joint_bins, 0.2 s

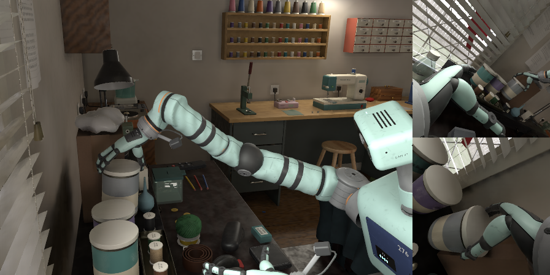R joints 116 46 -33 44 76 -102 24, 775 -285 181, 19 -30 -94, 96 24 12, 81, tips 13 -11 102, 18 94 101, 3 93 104. L joints 64 53 -25 128 42 -53 148, 575 38 113, 22 -98 0, -98 -22 1, 81, tips 13 27 93, 18 -106 93, 3 -106 95. Torso joints 92. Camera 789 618 539, -24 -92 -29, -97 25 2

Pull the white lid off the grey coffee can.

116 143 137 175 154 87 165 244 128 129 128 128 128 128 128 127 129 123 125 125 128 120 132 127 255 128 128 128 128 128 128 128 128 128 128
